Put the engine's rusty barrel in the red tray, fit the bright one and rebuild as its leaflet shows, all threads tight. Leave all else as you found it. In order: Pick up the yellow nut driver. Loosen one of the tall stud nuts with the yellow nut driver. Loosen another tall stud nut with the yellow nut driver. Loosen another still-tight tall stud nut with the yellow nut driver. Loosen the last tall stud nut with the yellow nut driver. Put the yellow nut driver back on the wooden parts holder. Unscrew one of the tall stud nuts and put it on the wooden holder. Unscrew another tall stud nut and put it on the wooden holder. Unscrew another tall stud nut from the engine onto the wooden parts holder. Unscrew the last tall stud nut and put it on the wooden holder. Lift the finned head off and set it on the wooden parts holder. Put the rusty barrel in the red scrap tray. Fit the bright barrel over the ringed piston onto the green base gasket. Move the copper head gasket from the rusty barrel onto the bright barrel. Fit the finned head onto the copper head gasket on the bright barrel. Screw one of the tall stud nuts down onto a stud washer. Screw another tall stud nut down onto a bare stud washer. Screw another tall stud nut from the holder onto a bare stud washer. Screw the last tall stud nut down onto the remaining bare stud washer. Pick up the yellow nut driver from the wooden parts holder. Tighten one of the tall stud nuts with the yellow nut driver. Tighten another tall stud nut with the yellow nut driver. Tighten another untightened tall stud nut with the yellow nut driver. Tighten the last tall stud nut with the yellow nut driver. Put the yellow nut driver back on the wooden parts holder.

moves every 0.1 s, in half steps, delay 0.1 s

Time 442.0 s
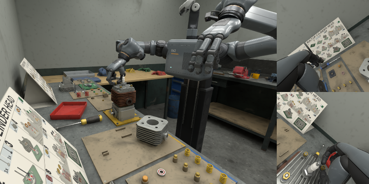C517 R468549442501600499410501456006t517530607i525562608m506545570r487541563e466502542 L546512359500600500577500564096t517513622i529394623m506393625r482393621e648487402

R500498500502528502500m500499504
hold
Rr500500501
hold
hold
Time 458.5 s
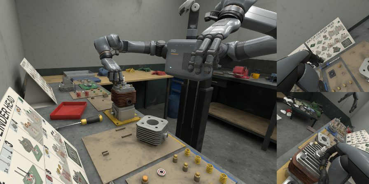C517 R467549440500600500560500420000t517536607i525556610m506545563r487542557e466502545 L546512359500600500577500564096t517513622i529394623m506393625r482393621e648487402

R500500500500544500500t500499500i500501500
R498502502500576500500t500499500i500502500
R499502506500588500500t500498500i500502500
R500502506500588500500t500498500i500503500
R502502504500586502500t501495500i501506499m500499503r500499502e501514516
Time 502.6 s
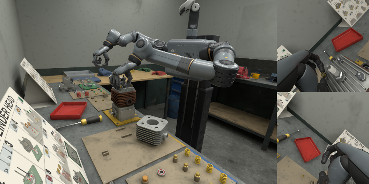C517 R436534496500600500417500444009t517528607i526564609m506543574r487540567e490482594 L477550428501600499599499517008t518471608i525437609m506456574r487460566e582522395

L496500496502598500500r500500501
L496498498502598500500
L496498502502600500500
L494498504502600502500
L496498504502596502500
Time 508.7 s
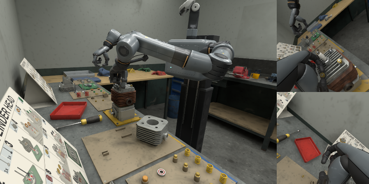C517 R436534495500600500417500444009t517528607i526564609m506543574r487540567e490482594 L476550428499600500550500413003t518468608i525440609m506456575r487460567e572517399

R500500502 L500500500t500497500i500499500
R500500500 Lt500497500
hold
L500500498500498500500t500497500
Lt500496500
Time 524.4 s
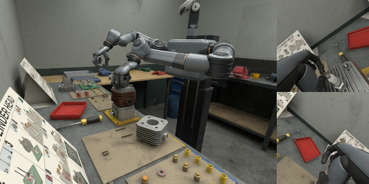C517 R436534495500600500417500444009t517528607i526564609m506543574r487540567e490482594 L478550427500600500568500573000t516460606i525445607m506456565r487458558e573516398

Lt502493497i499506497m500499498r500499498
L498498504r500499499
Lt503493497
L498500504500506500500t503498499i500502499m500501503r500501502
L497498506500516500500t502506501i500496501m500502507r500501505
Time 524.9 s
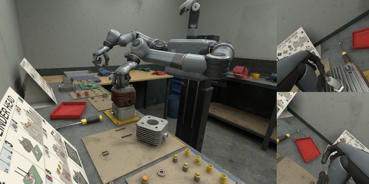C517 R436534495500600500417500444009t517528607i526564609m506543574r487540567e490482594 L478550426500600499567501574000t516458606i525446607m506455564r486458557e573516398

L496498504502548498500t502511502i501492502m500500508r500503507e533490481
R498500502 L494500504502582498500t502511502i501492501m500499507r500502507
R500500500 L496500500500596500500t501508501m500499505r500501505
L498500498502598500500i500498500
L498500498502600500500t500501500r500499502
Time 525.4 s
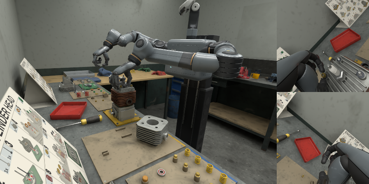C517 R436534495500600500417500444009t517528607i526564609m506543574r487540567e490482594 L477550427502600499599499514008t518471608i525437609m506456574r487460566e583514393

L496498500502600502500t500499500
L494498502502598502500
L494496504502600502500
L494496504502600500500
L497498506504592500500
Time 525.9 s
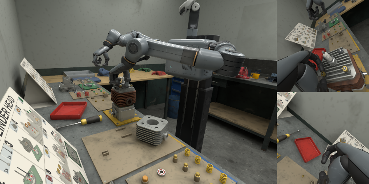C517 R436534495500600500417500444009t517528607i526564609m506543574r487540567e490482594 L476550427500600498571499429007t518470608i525437609m506456574r487459567e578512395

L499498506504558500500
L500498504502522502500
hold
hold
hold
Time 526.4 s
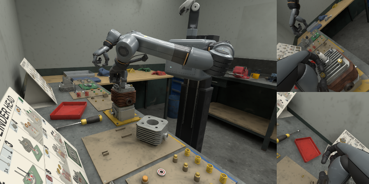C517 R436534495500600500417500444009t517528607i526564609m506543574r487540567e490482594 L475550428499600500549500413007t518470608i525437609m506456574r487459567e573513398

hold
Lt500496500i500505500
hold
Lt500496500i500505500
L502498498i500499500
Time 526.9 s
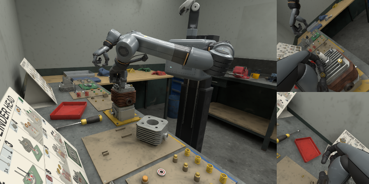C517 R436534495500600500417500444009t517528607i526564609m506543574r487540567e490482594 L475550428499600500550500413002t518467608i525441609m506456574r487459567e573513398

L500500498500498498500t500498500i500499500
L500500498t500497500
Lt500496500
L502498500500498502500t500496500
Lt500496500
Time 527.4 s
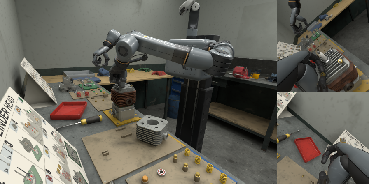C517 R436534495500600500417500444009t517528607i526564609m506543574r487540567e490482594 L475550428500600500551500414000t518463608i525439609m506456574r487459567e572513398

L500500500500490500500t500499498i500504498r500500499
L500500498500456498500t501496496i500508496m500501497r500500497e533494483
L502500496498420500500t501493495i499510495
L506500496498404500500i499508496m500500497r500500497
L506500496500402502500m500500497r500500497
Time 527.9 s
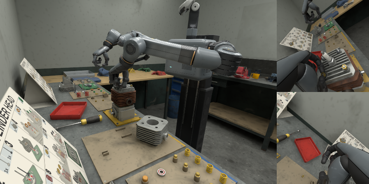C517 R436534496500600500417500444009t517528607i526564609m506543574r487540567e490482594 L476550428501600499586499449000t517461607i525442608m506456571r487459564e582511393

L504500496500402502500m500500497r500500497
L504500496500402502500t502493497m500500497r500500497
L504500498500400500500m500500497r500500497
L504500498500400500500
L502500498500402500500m500500497r500499497e448502522
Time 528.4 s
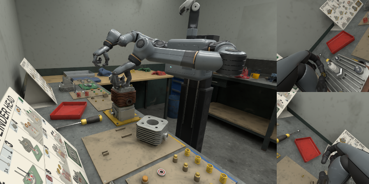C517 R436534496500600500417500444009t517528607i526564609m506543574r487540567e490482594 L477550427501600500592499538000t517461607i525442608m506456567r487459559e580513394

L502500498500408500500
L502500500498442500500
Lt502493497i499506497m500499498r500499499
L498498504500498500500
hold
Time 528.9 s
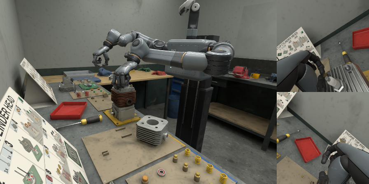C517 R436534495500600500417500444009t517528607i526564609m506543574r487540567e490482594 L478550426500600499566500575000t516458606i525446607m506455564r486458557e573513398

Lt503494497i500506497
R498500502 L497498506500506500500t502498499i500502499m500500503r500500502
L497498506500516500500t501507501i500496501m500500506r500502506
L497498506502548500500t502512502i501492502m500501510r500501506
L494500504502582498500t502512502i501492502r500501506e552492474
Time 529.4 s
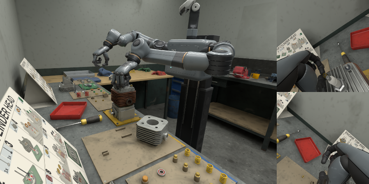C517 R436534495500600500417500444009t517528607i526564609m506543574r487540567e490482594 L477550427500600499573500568000t516461606i525444608m506456568r487459561e573513397

R502500500 L496500500500598500500t502509501m500500505r500501505
R502500498 L498498498502600500500t500504500i500498500
L498500498502598500500t499500500m500500501
L496498500502598502500
L496498502502600502500
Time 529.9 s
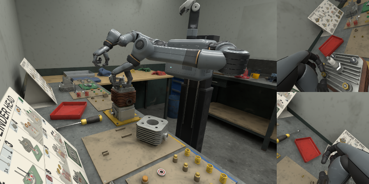C517 R436534495500600500417500444009t517528607i526564609m506543574r487540567e490482594 L476550427501600499597499477008t517471608i525437609m506456575r487460566e584510392

L494496504502600502500t500499500
L494496504502598500500
L497498506502592500500
L500498506504558500500
L500498502502522500500
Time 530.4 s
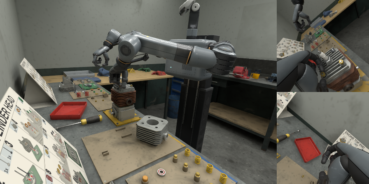C517 R436534495500600500417500444009t517528607i526564609m506543574r487540567e490482594 L475550428500600499553500415007t517470608i525437609m506456575r487460566e575511396

hold
hold
hold
hold
Lt500496500i499505500
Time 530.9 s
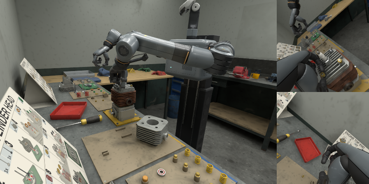C517 R436534495500600500417500444009t517528607i526564609m506543574r487540567e490482594 L476550428500600500549500413007t517470608i525437609m506456575r487460566e573512398

hold
L502500500500498500500t500496500i499505500
Lt500497500i500500499
Li500499499
Lt500497500
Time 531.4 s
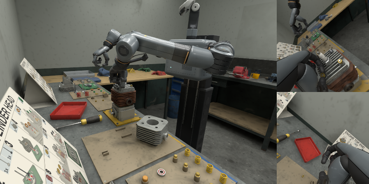C517 R436534495500600500417500444009t517528607i526564609m506543574r487540567e490482594 L475550428500600500550500414000t517465608i525440609m506456575r487460566e573512398

Lt500497500
L500498500500498500500t500496500
L500498500500496500500t500496500
L500500500500490500500t501500499i500502499
L502500498500456500500t501497497i500505498m500500498r500500498
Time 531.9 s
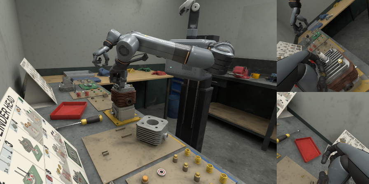C517 R436534495500600500417500444009t517528607i526564609m506543574r487540567e490482594 L475550428500600500554500416000t517462608i525439609m506456575r487460566e574512397

L502500496500420500500t501494496i499508496m500500497r500500497e558484471
L504500496500404500500t501492496i499508496m500500497
L506498496500402502500m500500497r500500497
L504500496500402502500m500500497r500500497
L502500498500402500500i499508496m500500497r500500497
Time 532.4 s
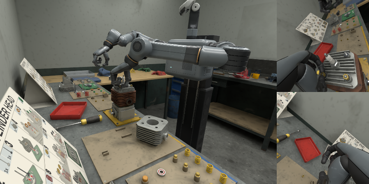C517 R436534496500600500417500444009t517528607i526564609m506543574r487540567e490482594 L476550427501600499599499484000t517461607i525441608m506456570r487460562e585508392

L504500498500402500500m500500497r500500497
L504500498500400500500m500500497
L502500504500400500500t502493497m500500497r500499497
L502498506498408500500i499506497m500500497
L500498506498444500500
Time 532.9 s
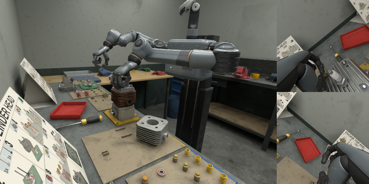C517 R436534495500600500417500444009t517528607i526564609m506543574r487540567e490482594 L478550426500600500573499568000t516457605i525445607m506456565r487459558e575511396

L499498506498480500500t502495498i499506498m500499498r500499499
Lt503494498
R500500502 L499498506i500506497r500498499
L500500502500500500500t503494497i500506497
Lt503494497i500507497
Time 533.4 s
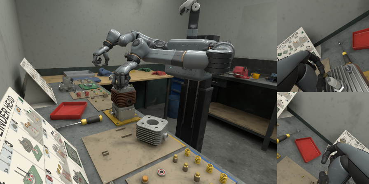C517 R436534495500600500417500444009t517528607i526564609m506543574r487540567e490482594 L478550426499600499566501575000t516456606i525446607m506455563r486457556e573511398

hold
Lt503494497
hold
L499500506500506498500t503497498i500504498m500500502r500501502
L499498508500512498500t501505500i500497500m500500506r500502506
R500500500 L497498506502542498500t501513503i501492501m500502508
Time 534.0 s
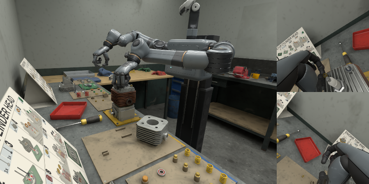C517 R436534495500600500417500444009t517528607i526564609m506543574r487540567e490482594 L477550426500600499568501574000t516456606i525447608m506455565r486458557e573511397

L497500506502578498500t501514503i501491501m500501508r500502507
L497500506502596498500t502513502m500500506r500501505
L498500500500598500500t502509500r500500504e547488480
L496498498500598502500t501502499r500500502
L496500498502598500500t500498499
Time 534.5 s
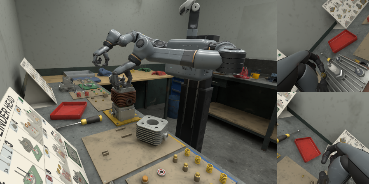C517 R436534495500600500417500444009t517528607i526564609m506543574r487540567e490482594 L477550427501600499599499517009t517472608i525438609m506456574r487460566e583510393

L496500500502600500500
R500500500 L496496502502600502500
L496496504502598500500
L496498504502596500500
L499498506504566500500
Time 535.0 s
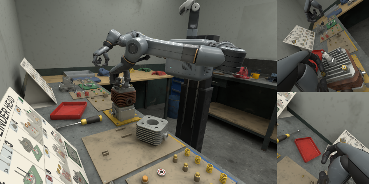C517 R436534495500600500417500444009t517528607i526564609m506543574r487540567e490482594 L476550427500600498567499426007t518470607i525437609m506456575r487460567e576510396

L500498504502528500500i500501500
hold
L502500500
Li500501500
Lt500496500i500505500
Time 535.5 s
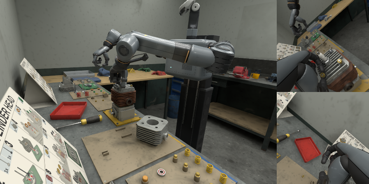C517 R436534495500600500417500444009t517528607i526564609m506543574r487540567e490482594 L476549428499600499549500413007t518470607i525438609m506456575r487460567e573510397

hold
Lt500496500i500499500
L502498498500498500500t500497500i500498500
hold
Lt500497500
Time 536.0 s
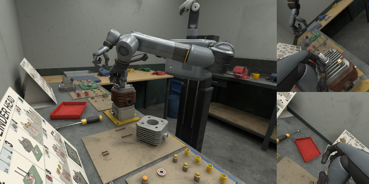C517 R436534495500600500417500444009t517528607i526564609m506543574r487540567e490482594 L476549428499600499550500413002t518465607i525439609m506456575r487460567e573510397

Lt500497500
L500500500500498500500t500497500
L500500500500496500500t500501500i500501500
L500500500500494500500t500499498i500504498m500500499r500500499
L500500498500464500500t501496497i500506497m500500497r500500497
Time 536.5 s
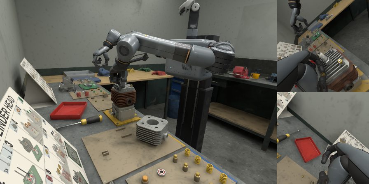C517 R436534495500600500417500444009t517528607i526564609m506543574r487540567e490482594 L476549428499600499552500415000t517464608i525439609m506456575r487460567e574510397

L502502496500426500500t501497498
L504500496500408500500m500500497r500500497
L506500498500406500500t501497499m500500497r500500497
L506500498500404500500t501496499i500505498m500500497r500500497
L504500498500402502500m500500497r500500497
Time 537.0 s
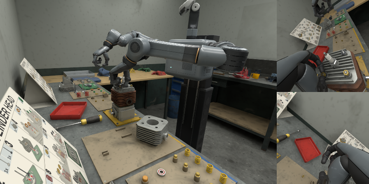C517 R436534495500600500417500444009t517528607i526564609m506543574r487540567e490482594 L476550427501600499592499461000t518462606i525441608m506456571r487460563e584508392

L504502500500402502500t500496499m500500497r500500497
L504502500500402500500t501495498i500505498m500500497e465500513
L504502500498402500500m500500497r500499498
L502502502498402500500m500500497r500499498
L500500502500430500500
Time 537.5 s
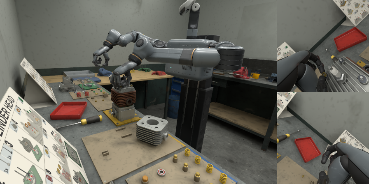C517 R436534495500600500417500444009t517528607i526564609m506543574r487540567e490482594 L477550427500600500587500550000t517462606i525442608m506456566r487460559e579508394

L498500502500470500500t501495498i500504498m500499498r500499499
R500500502
Li500503499r500498499
Lt502496499
L496498502500504498500t501498499i500501499r500501500
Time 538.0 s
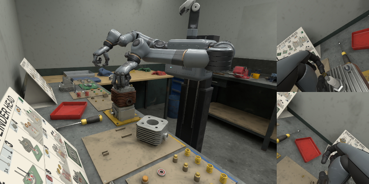C517 R436534495500600500417500444009t517528607i526564609m506543574r487540567e490482594 L478550427500600500567500575000t516460606i525444608m506455563r486457556e573509397

L496500502500510498500t500501500i500499500
L496500502500542498500e527494486
L494500500500586498500t500502500i500498500
L496500500500610500500t501502500i500498500
L498500500502614502500t501503500i500497500e548486480
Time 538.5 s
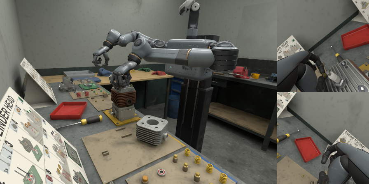C517 R436534496500600500417500444009t517528607i526564609m506543574r487540567e490482594 L477550427501600499592499539000t515463606i525442608m506455563r487459557e582508393

L498498498502584502500t501503500i500497500e529472488
R500500500 L498496498502538502500i500498499
Lt500502500i500499500m500501503r500500503
Lt500503501m500502507r500501505
Lt501503501i500500501m500502507r500501505
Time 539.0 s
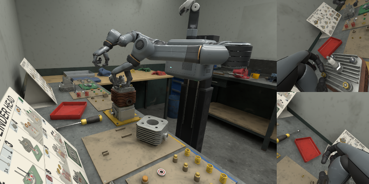C517 R436534496500600500417500444009t517528607i526564609m506543574r487540567e490482594 L476549427500600499600500491003t516467606i525438608m506455565r487459558e585505391

R500500498 Li500500501m500500507r500501506
Lm500499505r500500505
L502500500
L502500500m500500502r500500502
hold
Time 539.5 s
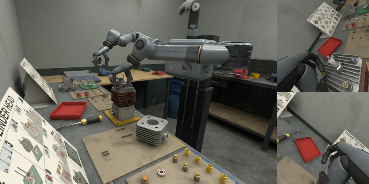C517 R436534495500600500417500444009t517528607i526564609m506543574r487540567e490482594 L477550427500600500600500491006t517469607i525438609m506456574r487460566e586505391

hold
L498502502500538500500e496488500
L496502502500576500500
L496500502500592500500
L496500504500594500500
L498498504500582502500
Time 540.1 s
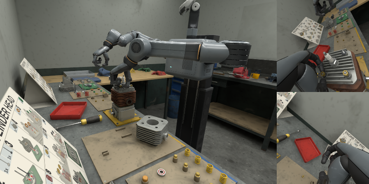C517 R436534495500600500417500444009t517528607i526564609m506543574r487540567e490482594 L476550427500600499581499441006t517469607i525438609m506456575r487460567e580505393

L500498504502546502500
hold
hold
hold
L500500498t500496500i500504500
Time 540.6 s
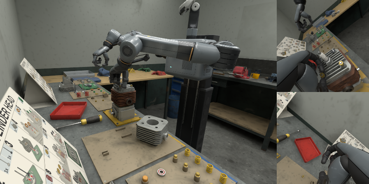C517 R436534495500600500417500444009t517528607i526564609m506543574r487540567e490482594 L476550428499600500561501421006t517469607i525438609m506456575r487460567e577507395

Lt500495500i500505500
Li500505500
Lt500497500i500499499
Li500498499
L502500498500498500500t500497500
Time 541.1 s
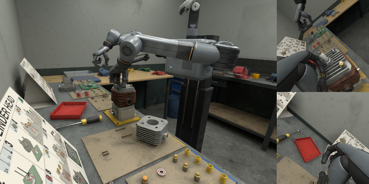C517 R436534495500600500417500444009t517528607i526564609m506543574r487540567e490482594 L476550428499600500561500421000t517464607i525440609m506456575r487460567e576507395

Lt500497500
L500500500500498500500t500496500
L500500500500496500500t500501500
L500500500500490500500t501499499i500503499m500500499r500500499
L500500498498460498500t501497498i500505498m500500497r500500497
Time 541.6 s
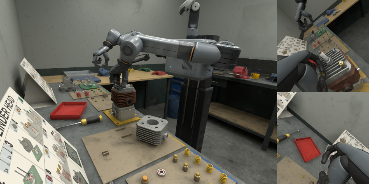C517 R436534495500600500417500444009t517528607i526564609m506543574r487540567e490482594 L476550428499600500563500423000t517462608i525439609m506456575r487460567e578506395

L502502496498426498500t501494497i500506497e543472480
L504500498500412502500t501495498i500504498m500500497r500500497
Re500502500 L506500498500410502500t501495498i500505498m500500497r500500497e529512490
L504500496502408500500t501496498m500500497r500500497e508548499
L502502496500400500500m500500497r500500497
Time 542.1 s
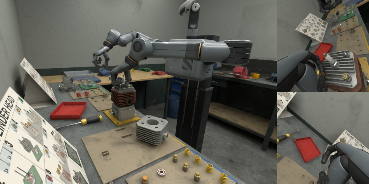C517 R436534496500600500417500444009t517528607i526564609m506543574r487540567e490482594 L477550428501600499598499482000t517461607i525440608m506456570r487460562e585507392

L504502498500392502500m500500497r500500497
L504502498500388502500m500500497
L504502498500392500500m500500497r500499498
L502500498498428500500
L500500498e477492510
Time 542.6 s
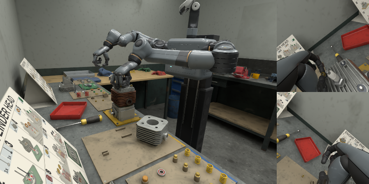C517 R436534496500600500417500444009t517528607i526564609m506543574r487540567e490481594 L478550427500600500571500571000t517461606i525442608m506456565r487459558e573511397

Lt501494498m500499498r500499499e496494500
hold
R498498502 L496500502t501496499i500502500r500499499
Lr500499499
hold
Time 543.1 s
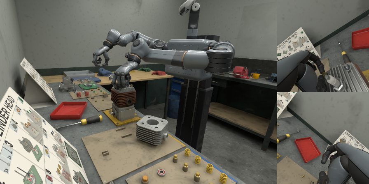C517 R436534495500600500417500444009t517528607i526564609m506543574r487540567e490482594 L478550427500600499567500574000t517460606i525444607m506455563r487458557e573511397

L498500502500504498500t501499499i500501499
L498500502500512498500t500501500i500500499r500501501
L496500500502550500500i500499500
L496500500502594500500t500502500i500498500e560494471
L496500500500612500500t501502500i500497500
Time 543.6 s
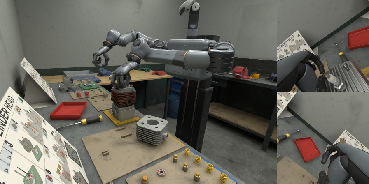C517 R436534496500600500417500444009t517528607i526564609m506543574r487540567e490482594 L477550427501600500584499554000t516461607i525442608m506455563r487458557e580510394

L496500500500610500500t501504500i500496500e541480483
R500502500 L498498500502574502500t501504500i500497499e523478490
L498498500502530502500i500498499
Lt500503500m500501502r500500502
L502500500t500503500i500501501m500501507r500501505
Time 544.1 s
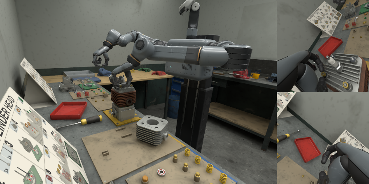C517 R436534496500600500417500444009t517528607i526564609m506543574r487540567e490482594 L476550427500600499600500491003t517466607i525437607m506455563r487458557e585507392

Lt500499501i500499502m500501512r500501509
Lt501496501i500503502m500500509
Li500504501
R500498500 L500500502t500497500i499505500
Lt500498500i500500499
